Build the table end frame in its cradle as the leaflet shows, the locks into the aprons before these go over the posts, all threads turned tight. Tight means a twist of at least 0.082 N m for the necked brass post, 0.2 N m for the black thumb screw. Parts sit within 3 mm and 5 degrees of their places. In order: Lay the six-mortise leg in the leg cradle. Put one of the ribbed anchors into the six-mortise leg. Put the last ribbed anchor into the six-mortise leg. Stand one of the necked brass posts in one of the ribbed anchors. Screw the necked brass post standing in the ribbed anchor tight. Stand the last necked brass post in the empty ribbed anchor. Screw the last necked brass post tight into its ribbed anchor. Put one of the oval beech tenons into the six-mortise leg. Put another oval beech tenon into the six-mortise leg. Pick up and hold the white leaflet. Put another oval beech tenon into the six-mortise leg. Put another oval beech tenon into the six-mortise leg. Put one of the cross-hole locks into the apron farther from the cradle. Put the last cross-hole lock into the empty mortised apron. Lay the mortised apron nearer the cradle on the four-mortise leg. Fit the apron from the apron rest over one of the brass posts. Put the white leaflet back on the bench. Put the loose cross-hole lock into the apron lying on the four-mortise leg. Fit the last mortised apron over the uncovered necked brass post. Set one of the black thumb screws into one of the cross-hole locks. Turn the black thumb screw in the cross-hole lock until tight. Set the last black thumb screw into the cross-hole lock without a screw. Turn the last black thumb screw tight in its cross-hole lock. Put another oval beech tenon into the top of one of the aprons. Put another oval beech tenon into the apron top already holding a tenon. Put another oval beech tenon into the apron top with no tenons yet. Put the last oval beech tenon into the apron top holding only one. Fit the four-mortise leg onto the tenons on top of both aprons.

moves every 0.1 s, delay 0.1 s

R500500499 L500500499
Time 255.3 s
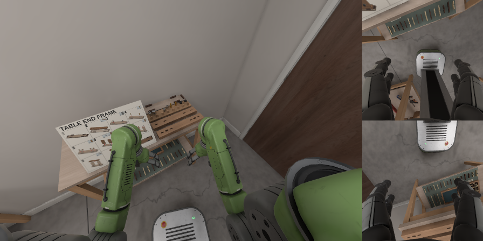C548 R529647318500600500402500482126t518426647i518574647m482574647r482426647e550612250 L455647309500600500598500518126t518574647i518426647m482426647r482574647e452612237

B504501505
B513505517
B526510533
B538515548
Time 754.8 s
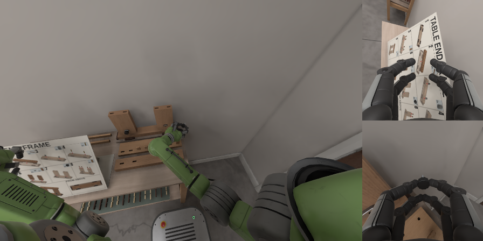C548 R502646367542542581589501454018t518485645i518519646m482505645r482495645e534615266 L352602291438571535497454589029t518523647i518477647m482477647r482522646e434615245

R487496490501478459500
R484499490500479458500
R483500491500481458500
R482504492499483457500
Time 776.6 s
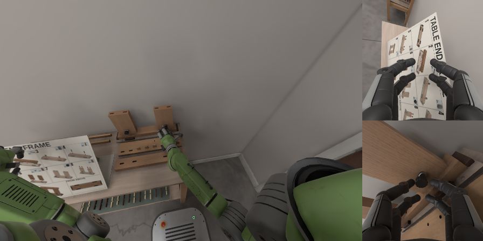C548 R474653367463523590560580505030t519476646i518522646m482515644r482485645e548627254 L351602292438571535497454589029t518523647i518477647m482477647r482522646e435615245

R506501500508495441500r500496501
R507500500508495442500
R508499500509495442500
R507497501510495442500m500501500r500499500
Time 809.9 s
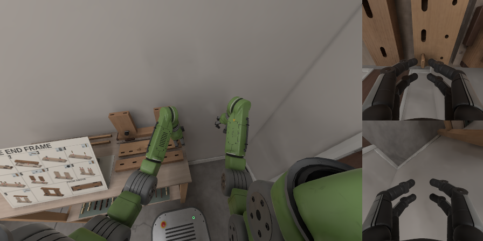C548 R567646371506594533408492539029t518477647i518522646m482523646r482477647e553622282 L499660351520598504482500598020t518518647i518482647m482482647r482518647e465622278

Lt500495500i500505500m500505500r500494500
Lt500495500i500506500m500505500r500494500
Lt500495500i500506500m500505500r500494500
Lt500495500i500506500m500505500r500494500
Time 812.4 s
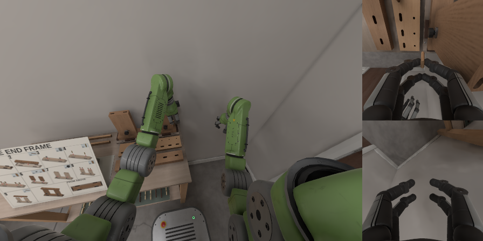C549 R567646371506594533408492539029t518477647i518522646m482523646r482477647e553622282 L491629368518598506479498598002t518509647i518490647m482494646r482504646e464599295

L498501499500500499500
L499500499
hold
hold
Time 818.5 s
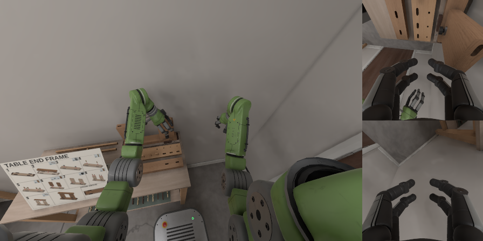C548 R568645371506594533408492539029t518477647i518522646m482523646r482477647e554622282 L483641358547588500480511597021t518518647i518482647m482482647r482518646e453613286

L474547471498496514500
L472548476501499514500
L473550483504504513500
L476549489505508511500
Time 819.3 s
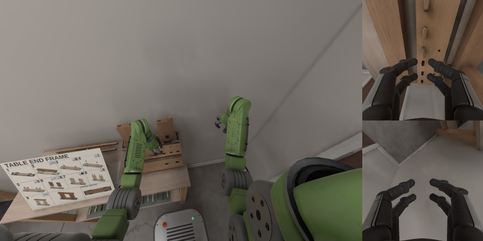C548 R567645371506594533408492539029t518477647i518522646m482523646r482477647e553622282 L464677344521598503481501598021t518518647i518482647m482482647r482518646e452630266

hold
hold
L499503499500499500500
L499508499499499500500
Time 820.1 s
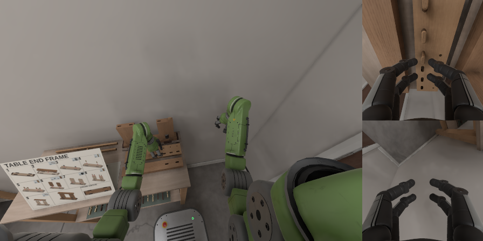C548 R567645371506594533408492539029t518477647i518522646m482523646r482477647e553622282 L464683344521598503481500598021t518518647i518482647m482482647r482518646e451631265

L499503499
hold
L500500499
hold
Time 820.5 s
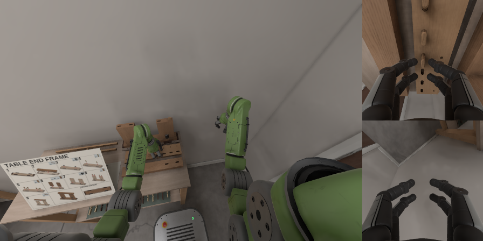C548 R567645371506594533408492539029t518477647i518522646m482523646r482477647e553622282 L464685344521598504481500598021t518518647i518482647m482482647r482518646e451632265

Lt500496500i500503500m500503500r500497500
Lt500494500i500505500m500505500r500495500
Lt500494500m500506500
Lt500494500i500505500m500506500r500495500
Lt500494500i500505500m500506500r500495500
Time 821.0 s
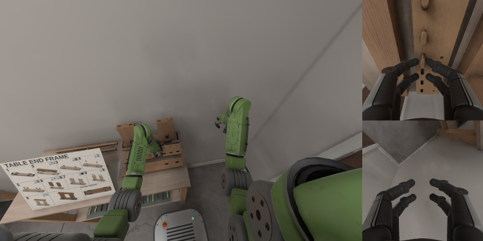C548 R567645371506594533408492539029t518477647i518522646m482523646r482477647e553622282 L464685344521598504481500598012t518513647i518485647m482486647r482514647e451632265

Lt500494500i500505500m500506500r500495500
Lt500499500i500501500m500506500r500495500
Lt500500499m500505499r500495500
Lt500496499i500504499m500502499r500499500
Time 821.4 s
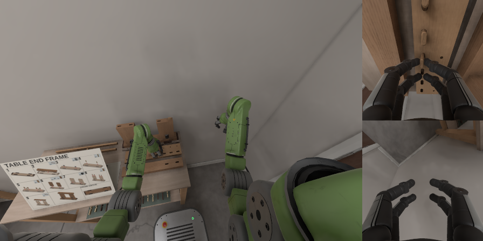C548 R567645371506594533408492539029t518477647i518522646m482523646r482477647e553622282 L464685344521598504481500598005t518509648i518488647m482492647r482509647e451632265

Lt500490496i500511496m500508496r500492496
Lt500486494i500518492m500515492r500485492
Lt500484492i500522489m500519490r500481490
Li500522489r500483491
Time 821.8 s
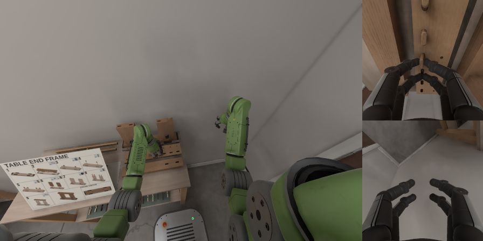C548 R567645371506594533408492539029t518477647i518522646m482523646r482477647e553622282 L464685344521598504481500598003t518507647i518488647m482495646r482506646e451632265

L499496498r500483491
L500493498
L500488499
L499483499500499501500
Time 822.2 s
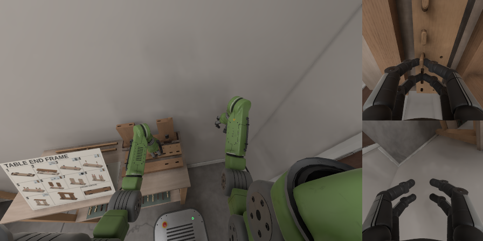C548 R567645371506594533408492539029t518477647i518522646m482523646r482477647e553622282 L464684344521598504481500598002t518507647i518489647m482495646r482506646e451632265

L496470500498492502500
L493457502497485502500
L488448510496482500500
L485446519497485497500
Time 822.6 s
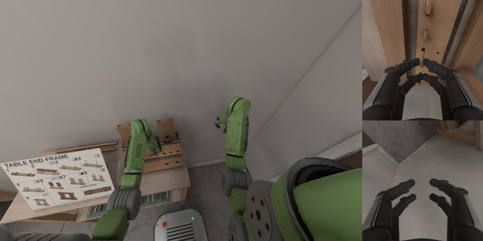C548 R567645371506594533408492539029t518477647i518522646m482523646r482477647e553622282 L463672345518598504471501596002t518507647i518489647m482495646r482506646e451628267

L484447529498496495500
L484449534501509495500
L487449536504522496500
L494448534507530497500
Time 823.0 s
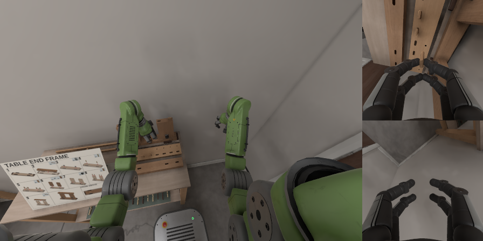C548 R567645371506594533408492539029t518477647i518522646m482523646r482477647e553622282 L457651355523597503465505593002t518507647i518489647m482495646r482506646e448615280

L508448529508528502500
Re500501501 L522451524507520506500e514453523
L534464523503501507500
L538478523499485504500
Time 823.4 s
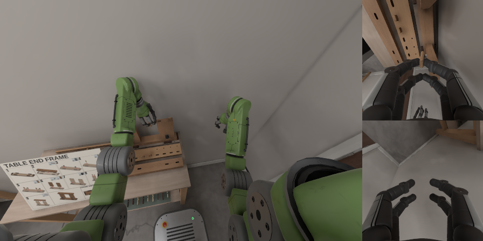C549 R568646370506594533408492539029t518477647i518522646m482523646r482477647e554622281 L459631368523597503501497600002t518507647i518489647m482495646r482506646e449596293

L528497518497482501500
L514507511498487498500
L503509504
hold
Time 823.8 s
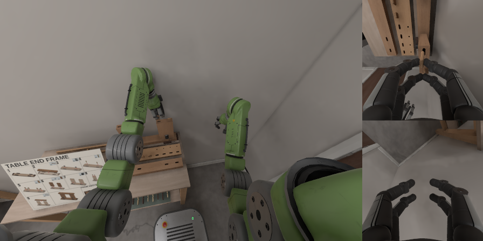C549 R567647371506594533408492539029t518477647i518522646m482523646r482477647e552623282 L470628376519598503483500599002t518507647i518489647m482495646r482506646e454592301

hold
hold
L500500498500499500500
hold
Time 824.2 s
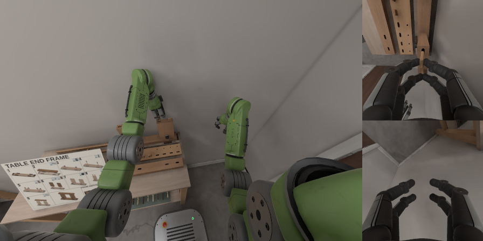C549 R568646371506594533408492539029t518477647i518522646m482523646r482477647e553623282 L471629377521598504481500598002t518507647i518489647m482495646r482506646e455593301

L499501500
L498503500
L498505500499500500500
L499505499
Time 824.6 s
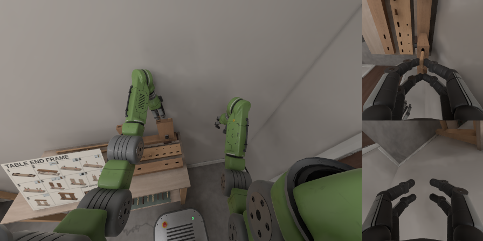C549 R567646371506594533408492539029t518477647i518522646m482523646r482477647e553623282 L470630377520598504480500598002t518507647i518489647m482495646r482506646e454593301

L500505498
L500505498
L499506498
L499506498
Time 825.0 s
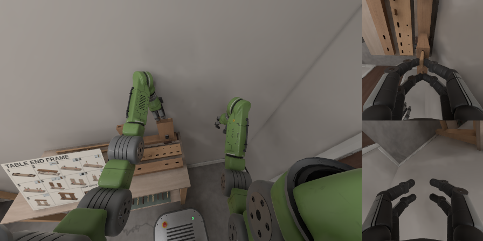C549 R567646371506594533408492539029t518477647i518522646m482523646r482477647e553623282 L470632377520598503480501598002t518507647i518489647m482495646r482506646e454594301

L499505498
hold
hold
hold
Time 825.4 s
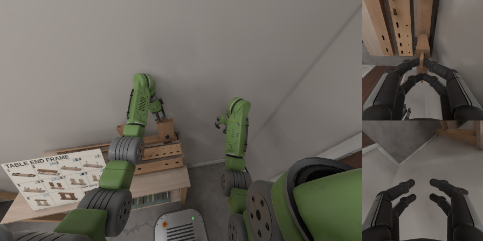C549 R567646371506594533408492539029t518477647i518522646m482523646r482477647e553623282 L470634377520598503480501598002t518507647i518489647m482495646r482506646e454596301

L500503498t500493497i500511496m500509496r500491496
L499507498t500499500i500501500m500501500r500499500
L499507498t500501500i500499500m500499500r500501500
L499503499t500501500i500499500m500498500r500501500
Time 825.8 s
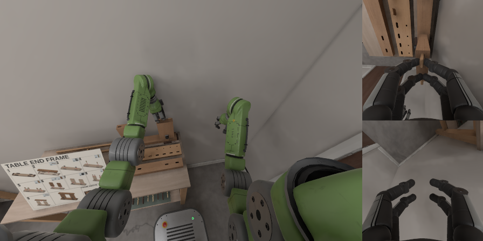C549 R567646371506594533408492539029t518477647i518522646m482523646r482477647e553623282 L470636377520598503480501598005t518508647i518488647m482494646r482507646e454597301

Lt500502499i500498499m500498499r500502499
Lt500502499i500498499m500498499r500502499
L500496498t500509499i500492499m500491500r500509500
L499492498i500493500m500490501
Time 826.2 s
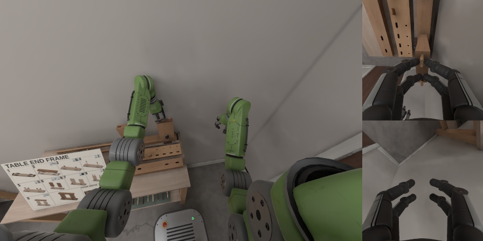C549 R567646371506594533408492539029t518477647i518522646m482523646r482477647e553623282 L470637377520598503480501598009t518511647i518485646m482492645r482509645e454597301

L499488498t500506500i500496500r500507501
L498485497500499499500i500501500
L491483490501492494500m500498500
L482486483501483489500r500501500
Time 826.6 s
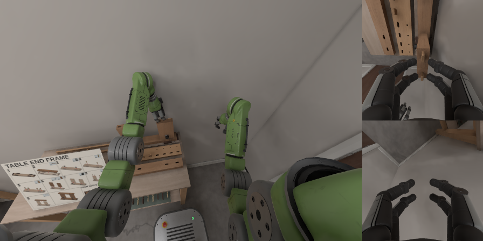C549 R567646371506594533408492539029t518477647i518522646m482523646r482477647e553623282 L470632377522598504479501598021t518518646i518481646m482483647r482517646e454595301

L475495480499472487500
L472504481495463487500
L474512484491458490500
L477516487489456492500
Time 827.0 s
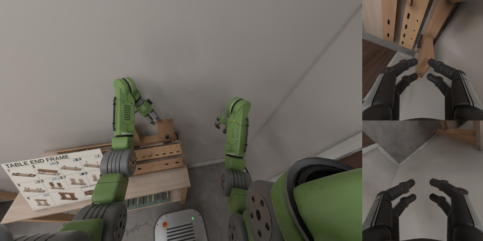C548 R567646371506594533408492539029t518477647i518522646m482523646r482477647e553623282 L461631370534593514440510580020t518518646i518482646m482482646r482518646e447605293

L481519488488456495500
L483521488488456497500
L485523486487456499500
L486525485488456501500
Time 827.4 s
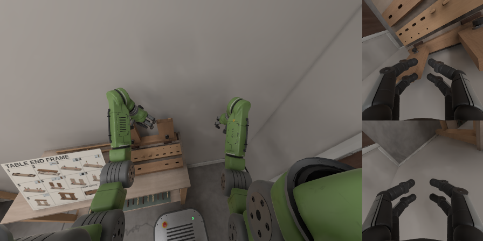C549 R567646371506594533408492539029t518477647i518522646m482523646r482477647e553623282 L453639365530593519407524527020t518518646i518482646m482482646r482518646e444615286

L487526483489457503500
L487527481490456505500
L487527479490456506500
L487528477491456506500
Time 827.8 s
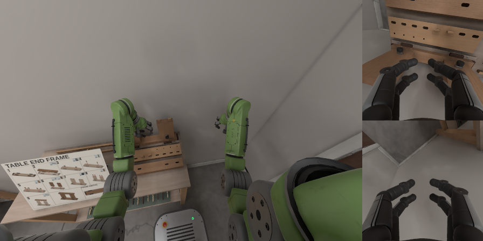C548 R567646371506594533408492539029t518477647i518522646m482523646r482477647e553623282 L447650358513597518409520463020t518518646i518482646m482482646r482518646e446624280

L486528475493456506500
L485528474494455506500
L484529473494455505500
L483530474495455503500
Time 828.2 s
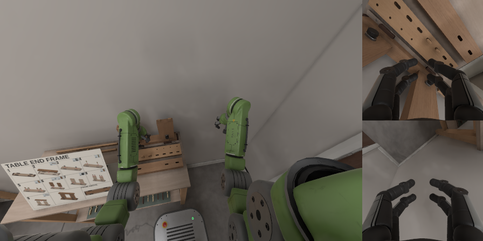C548 R567646371506594533408492539029t518477647i518522646m482523646r482477647e553623282 L440662348496599511449508414020t518518646i518482646m482482646r482518646e448631272

L482531476495456500500
L482531481496459497500
L487529487497469496500
L492524492498480496500
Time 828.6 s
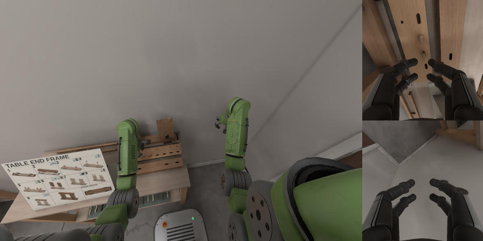C548 R567646371506594533408492539029t518477647i518522646m482523646r482477647e553623282 L433675339494600501506501400020t518518646i518482646m482482646r482518646e448636267

L496513496500490498500
hold
L500499498500500500500
L501499499
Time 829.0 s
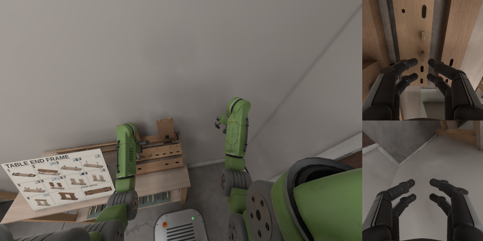C548 R567646371506594533408492539029t518477647i518522646m482523646r482477647e553623282 L432680338496600499519500402020t518518646i518482646m482482646r482518646e447638265

hold
hold
L500503500
L500508500501501500500
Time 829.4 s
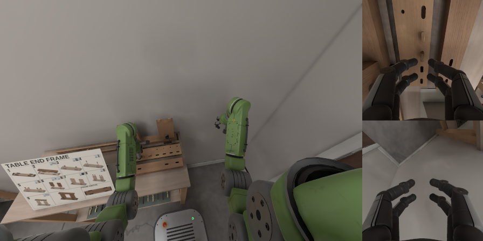C548 R567646371506594533408492539029t518477647i518522646m482523646r482477647e553623282 L432680338496600499519499402020t518518646i518482646m482482646r482518646e447638265

L500512500
L500513500
L500511499
L500508499
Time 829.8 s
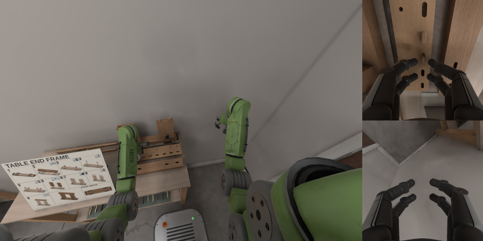C548 R567646371506594533408492539029t518477647i518522646m482523646r482477647e553623282 L432685339496600499518500402020t518518646i518482646m482482646r482518646e447639265

L500504499
hold
hold
hold
Lt500495500i500504500m500505500r500496500
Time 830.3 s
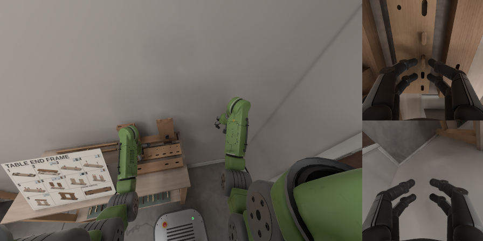C548 R567646371506594533408492539029t518477647i518522646m482523646r482477647e553623282 L433687339496600499518500402020t518518646i518482646m482482646r482518646e447640264

hold
Lt500495500i500504500r500496500
Lt500495500i500504500m500505500r500496500
Lt500495500i500504500m500505500r500496500
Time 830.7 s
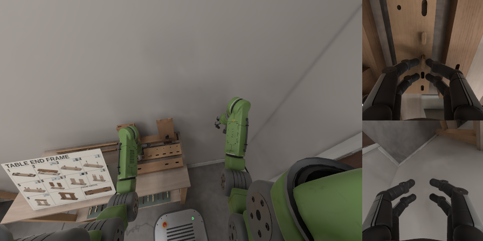C548 R567646371506594533408492539029t518477647i518522646m482523646r482477647e553623282 L433687338496600500518500402011t518513646i518486646m482487646r482514646e447640264

Lt500495500i500504500m500505500r500496500
Lt500495500i500505500m500505500r500495500
Lt500501500i500499500m500505500r500495500
Li500500499m500504500r500495500
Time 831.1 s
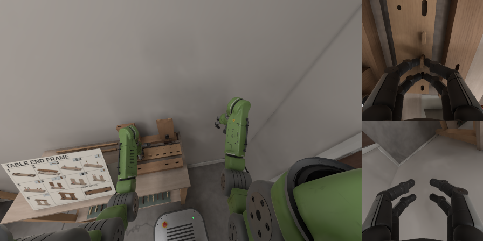C548 R567646371506594533408492539029t518477647i518522646m482523646r482477647e553623282 L433687339496600500518500402005t518509647i518488647m482492647r482509646e447640264

Lt500497499i500503499m500501500r500499500
Lt500491497i500511496m500508496r500493496
Lt500487495i500518493m500515492r500486493
Lt500485493i500522490m500519490r500481490
